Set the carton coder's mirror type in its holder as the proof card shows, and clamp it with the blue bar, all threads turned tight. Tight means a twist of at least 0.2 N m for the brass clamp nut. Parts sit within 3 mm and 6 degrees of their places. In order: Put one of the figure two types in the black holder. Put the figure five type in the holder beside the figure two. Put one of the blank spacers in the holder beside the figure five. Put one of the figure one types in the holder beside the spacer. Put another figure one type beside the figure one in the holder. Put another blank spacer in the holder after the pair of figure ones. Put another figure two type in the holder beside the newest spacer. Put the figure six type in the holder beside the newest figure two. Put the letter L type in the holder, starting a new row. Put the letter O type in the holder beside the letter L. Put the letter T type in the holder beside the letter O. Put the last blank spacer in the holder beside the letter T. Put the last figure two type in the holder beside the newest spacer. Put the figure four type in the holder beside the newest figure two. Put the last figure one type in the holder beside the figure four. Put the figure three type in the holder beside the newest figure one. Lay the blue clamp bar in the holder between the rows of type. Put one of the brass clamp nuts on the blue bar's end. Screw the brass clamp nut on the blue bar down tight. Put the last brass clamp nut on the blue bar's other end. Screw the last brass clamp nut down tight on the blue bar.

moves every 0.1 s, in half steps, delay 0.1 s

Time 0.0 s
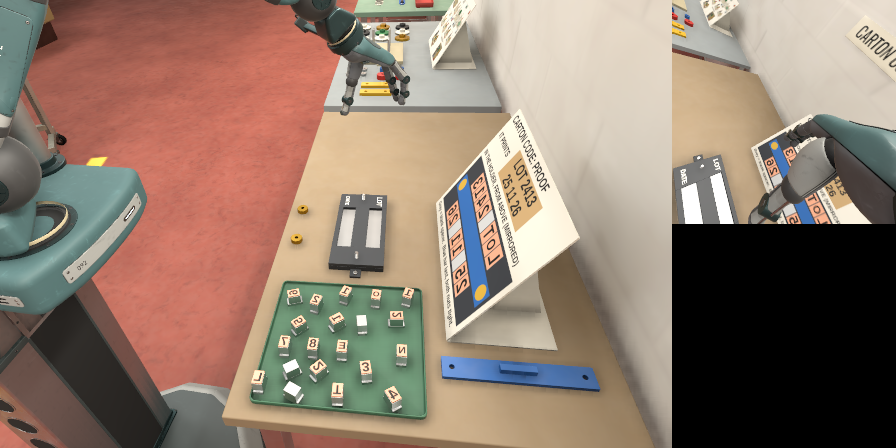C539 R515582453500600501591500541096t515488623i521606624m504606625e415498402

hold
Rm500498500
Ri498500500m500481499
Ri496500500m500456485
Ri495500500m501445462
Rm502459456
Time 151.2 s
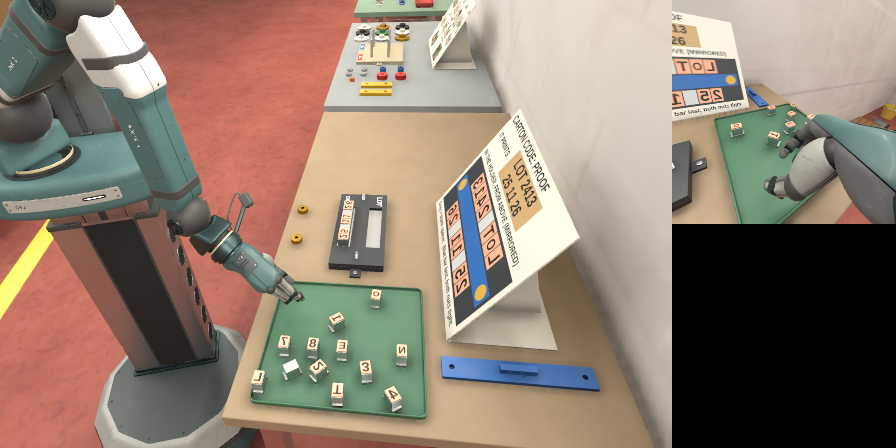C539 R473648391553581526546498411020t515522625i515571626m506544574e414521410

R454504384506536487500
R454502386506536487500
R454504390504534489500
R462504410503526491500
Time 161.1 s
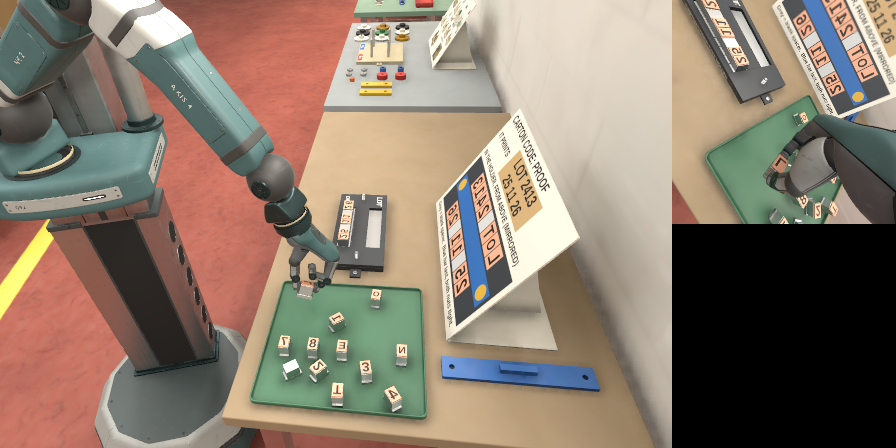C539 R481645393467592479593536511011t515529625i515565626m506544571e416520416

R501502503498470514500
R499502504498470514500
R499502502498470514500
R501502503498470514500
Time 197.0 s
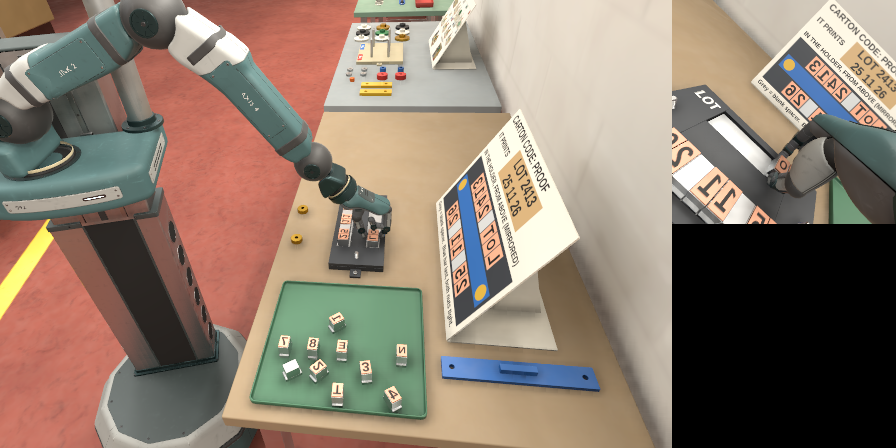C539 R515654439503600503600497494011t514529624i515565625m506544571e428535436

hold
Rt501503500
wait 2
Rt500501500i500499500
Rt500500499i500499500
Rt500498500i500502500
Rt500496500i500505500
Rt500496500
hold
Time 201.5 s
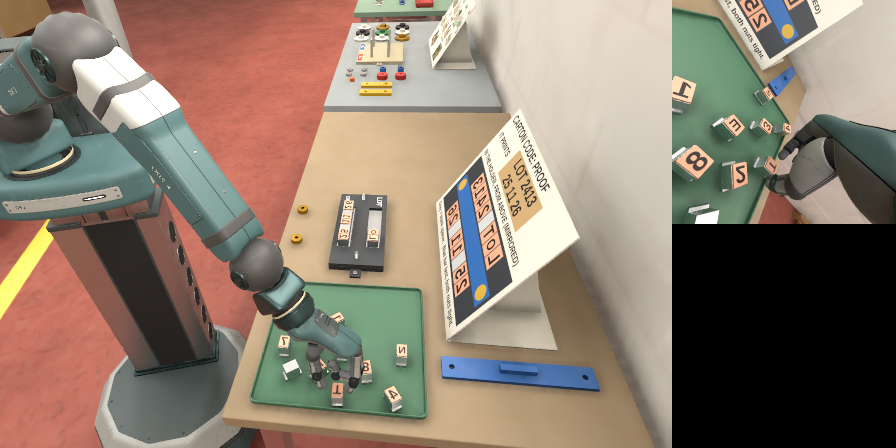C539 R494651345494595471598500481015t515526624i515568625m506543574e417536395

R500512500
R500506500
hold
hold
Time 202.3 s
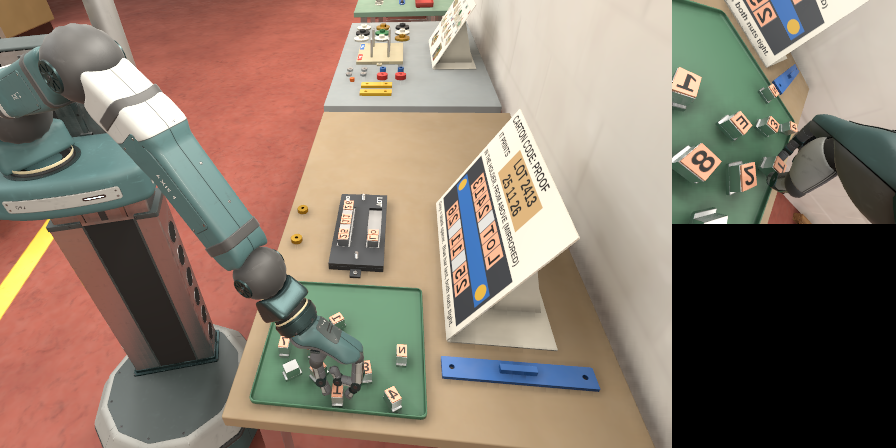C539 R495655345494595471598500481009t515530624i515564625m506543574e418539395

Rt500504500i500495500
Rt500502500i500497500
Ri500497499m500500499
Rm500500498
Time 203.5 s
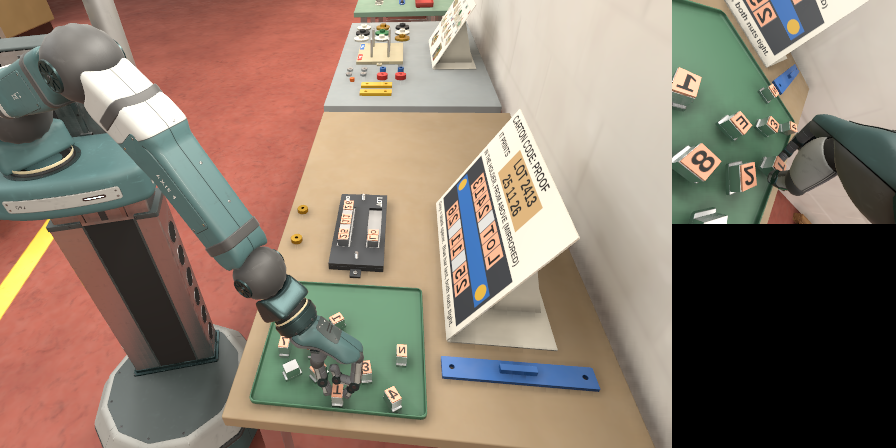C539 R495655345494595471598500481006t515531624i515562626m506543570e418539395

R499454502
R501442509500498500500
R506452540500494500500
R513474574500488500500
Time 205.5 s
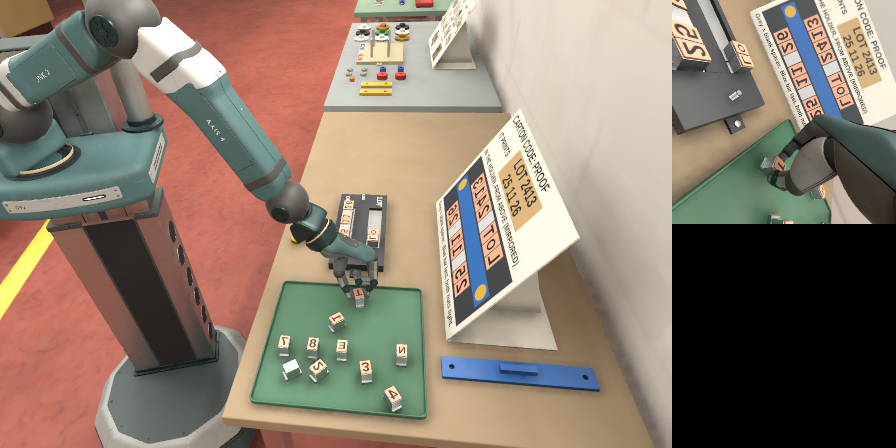C539 R505655396504595470599500512006t515531624i515561626m506543570e425532418

hold
R499500502496496499500
R499502502492492499500
R497504503486484498500
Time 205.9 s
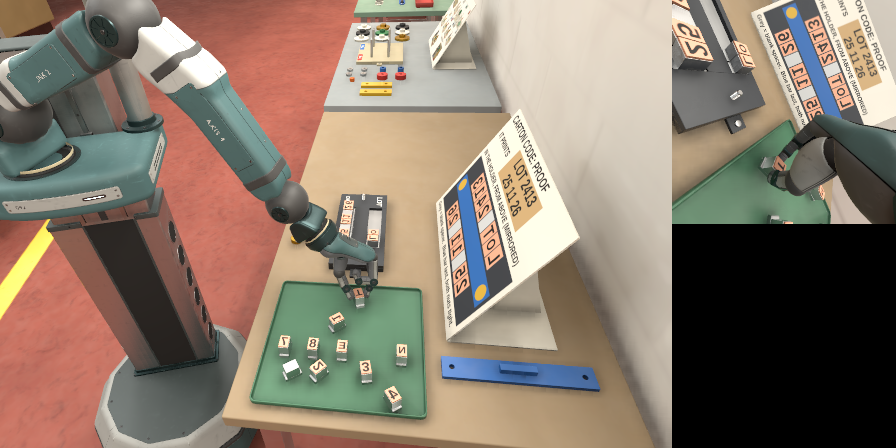C539 R505655396505595469599499514006t515531624i515561626m506543570e425532418

R497504503478478495500
R494504504471470492500
R494506504465466491500
R494506504463466486500
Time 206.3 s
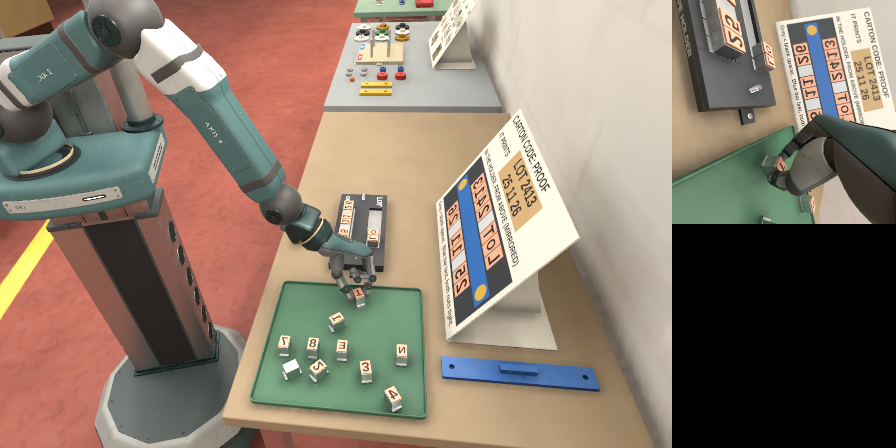C539 R505655396515588455595499531006t515531624i515561626m506543570e425532419

R492508504459468482500
R492508504460472481500
R494508504463476479500
R497506503475486486500
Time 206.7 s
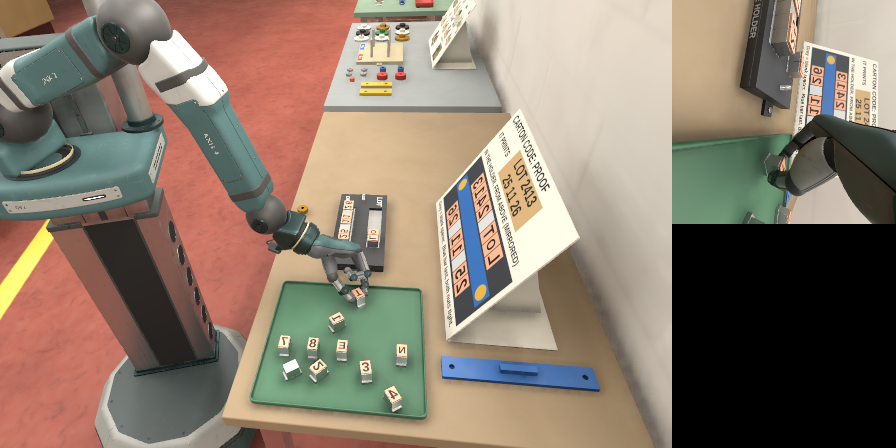C539 R504656396537569438586500551006t515532624i515561626m506543570e427535420

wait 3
Rt500501500i500498500
Rt500499500i500499500
Rt500498500i500502500
Rt500496500i500504500
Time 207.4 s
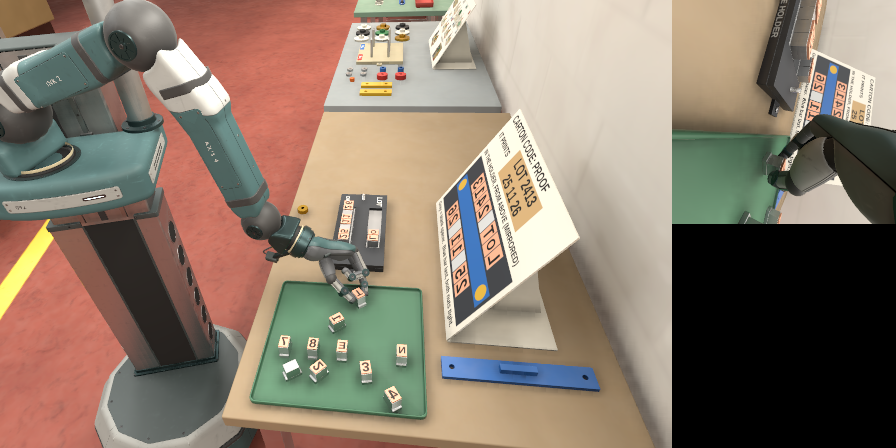C539 R504656397542563435584500554007t514530624i515562626m506543570e428538420

Rt501493500i500509500m500500501
Rt501495500i500507500m500500502
Ri500504499m500500502
Ri500500499m500500502
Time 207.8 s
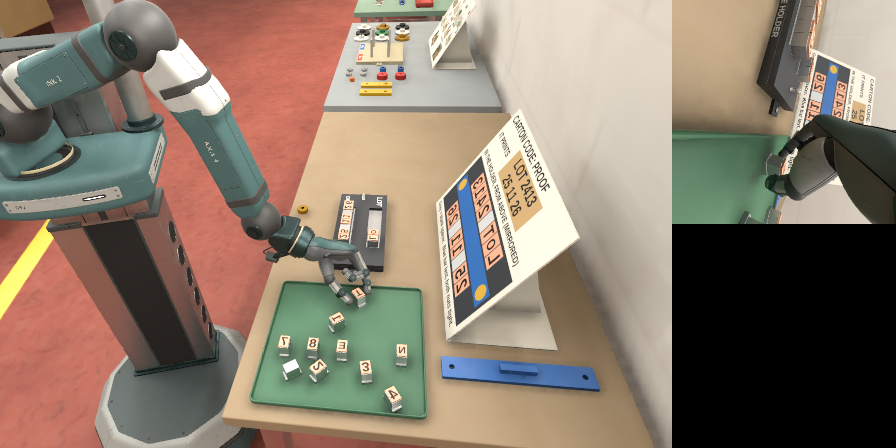C539 R504656397542563435584500554017t515525624i515570626m506543572e428538420

R500492500m500500502
R500478500
R501470498509506497500t500499500i500502500
R501470496529518495500
R502480494546530496500
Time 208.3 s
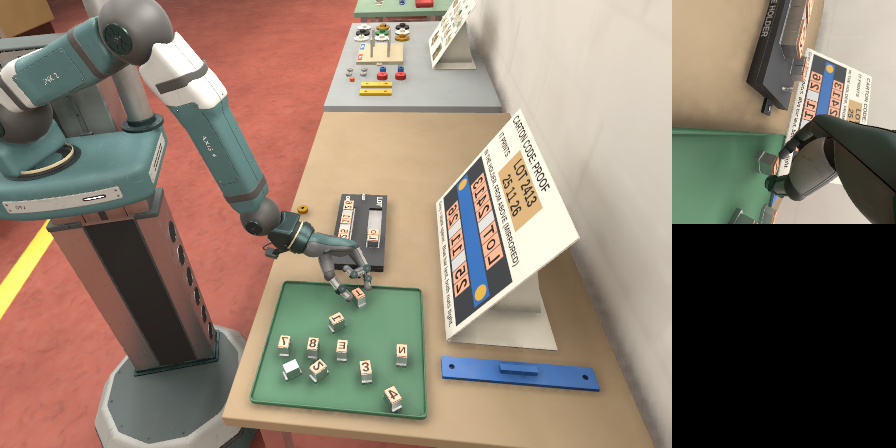C539 R505652397542564436585498553017t515524624i516569625m507543574e426535420

R502486494554536495500t500499500
R502492494557540494500
R502494494556540491500
R503496492556540491500
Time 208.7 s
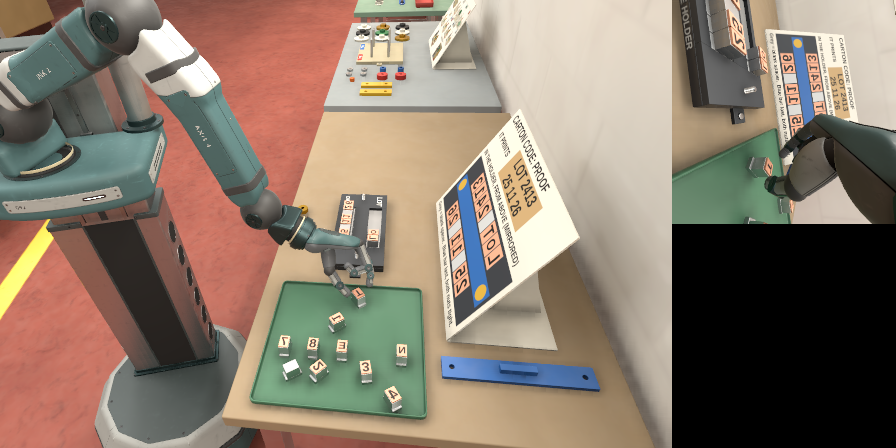C539 R505650396531583454594480527019t515523624i516571625m507543574e424531419

R501498492555542493500
R501498492555542493500
R498498493554542490500
R498500493554544490500
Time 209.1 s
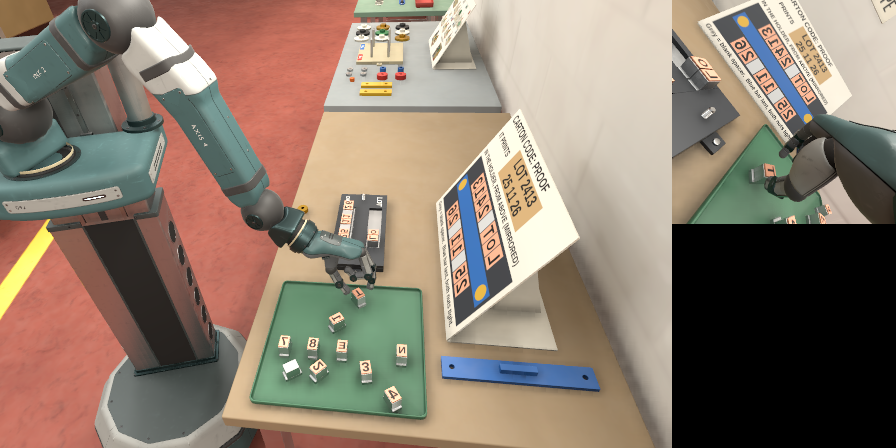C539 R505650396526595481595471488019t515523624i516571625m507543574e423530417

R498500493554544490500
R498500493554544490500
R496502492552544490500
R496502492551544492500
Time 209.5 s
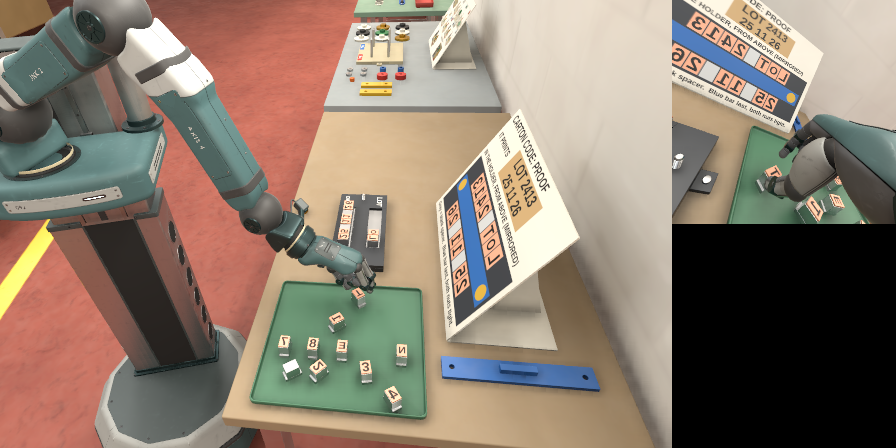C539 R505650396531595509583477449019t515523624i516571625m507543574e423530415

R496504492551546492500
R496508494543538491500
R495520496527526494500
R499524497514514496500
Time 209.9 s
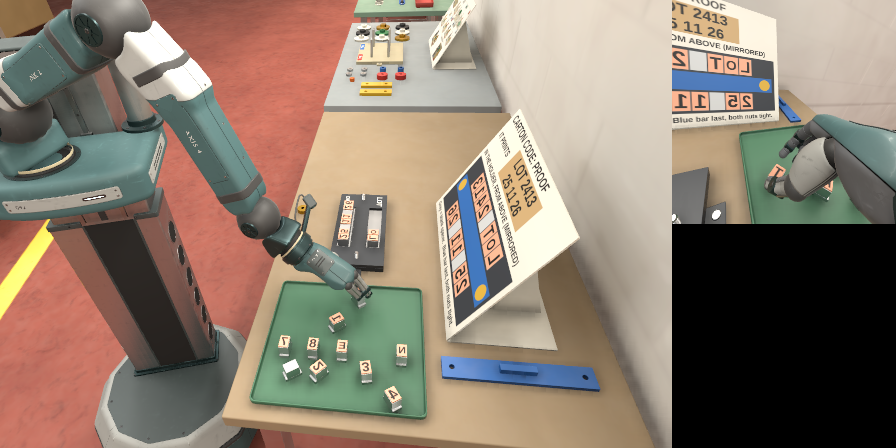C539 R505651395543585529562495422019t515523624i516571625m507543574e423531414

R501520498
R500512500t500505500i499496500
R498504499500500500500
Rt500505500i500496500
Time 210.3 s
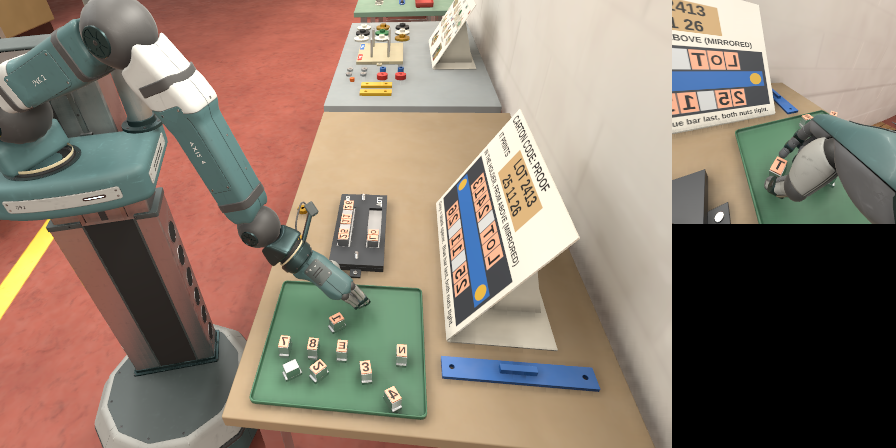C539 R504655395546583532557500418018t515524624i515570625m507543574e424534413

Rt500504500i500496500
Rt500504500i500496500
Rt500504500i500496500
Rt500502499i500498499
Rm500500498
hold
Rm500500497
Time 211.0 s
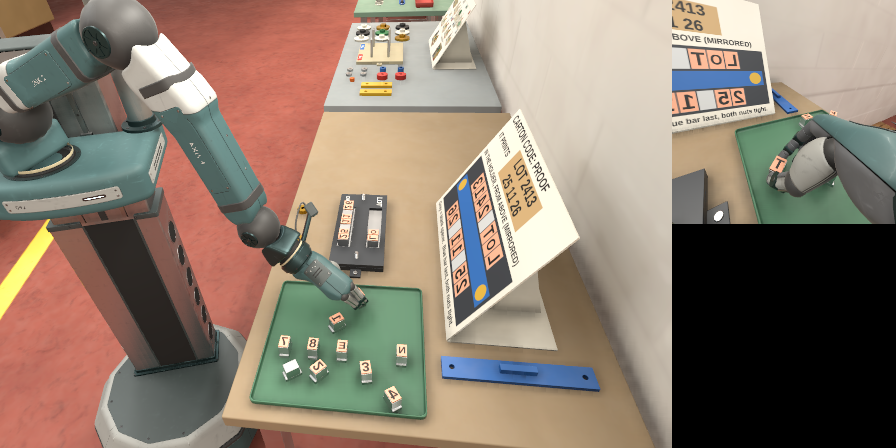C539 R504655395546583532557500418011t515529624i515566625m507543574e424534413

hold
hold
R502500501499496504500
R502502501496494507500
R502500501490488511500
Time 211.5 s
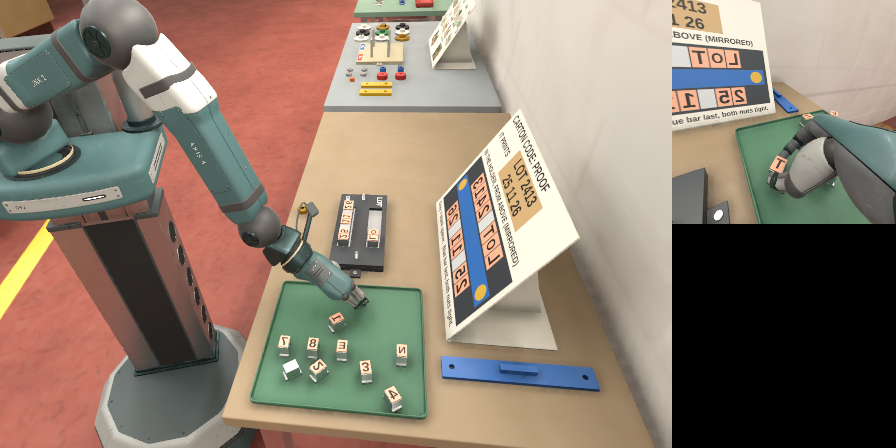C539 R505655395544584532558500419011t515529624i515566625m507544571e424534413

R502500501486482516500
R506498502480474523500
R506498502477468524500
R505500504475464523500
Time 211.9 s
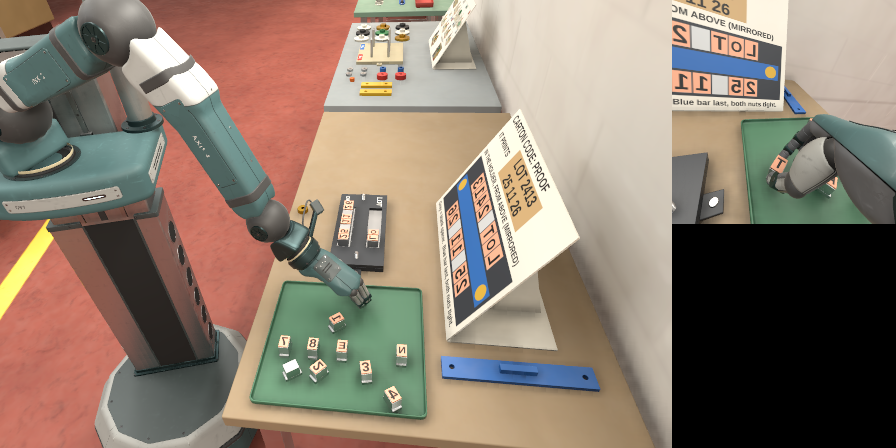C539 R505655395529592527570499428011t515529624i515566625m507544571e424533413

R505500504474462521500
R505500504475462519500
R505500504473460517500
R503500505474460515500
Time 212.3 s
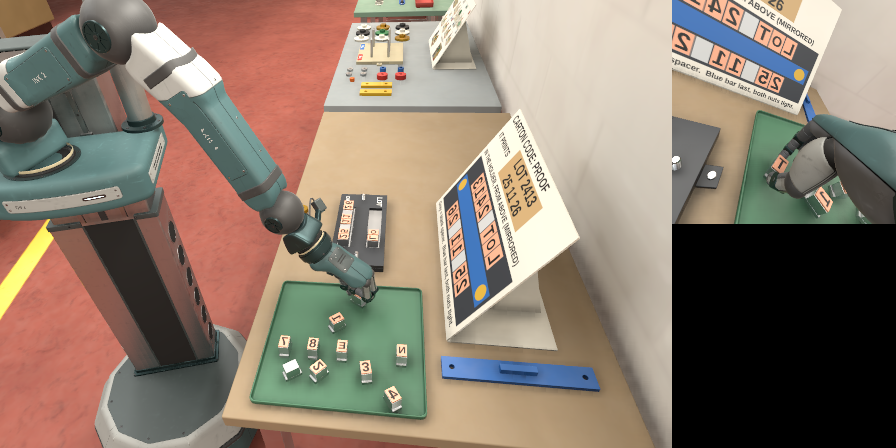C539 R505655395509599515586500449011t515529624i515566625m507544571e424533414

R503500505475462511500
R501502504483476507500
hold
R500492500
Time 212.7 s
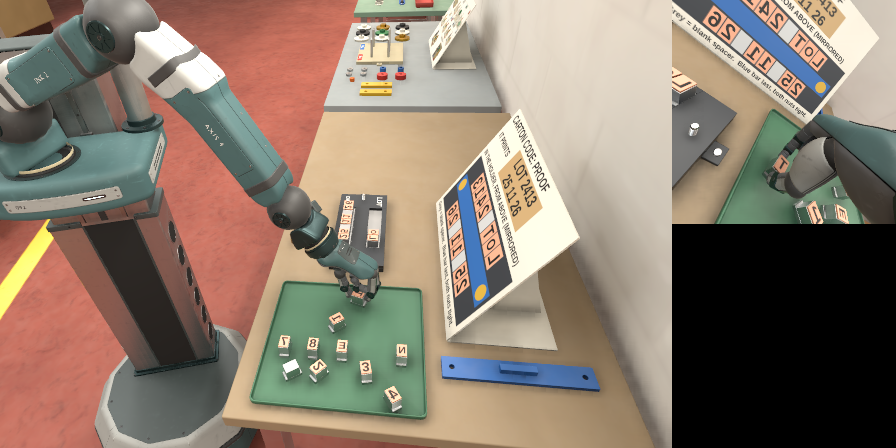C539 R505656396500600501595500470011t515529624i515566625m507544571e424533416

R500478500500500500500
R499458502
R502444507
R507446530500496500500
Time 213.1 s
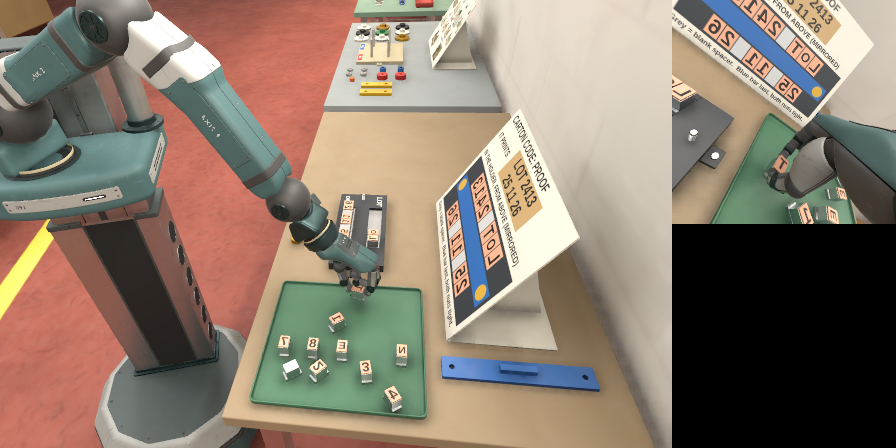C539 R505650396501600501595500470011t515529624i515566625m507544571e423530416

R515460558502492501500
R520480591502486501500
R525492616503482499500
R528496627503480499500
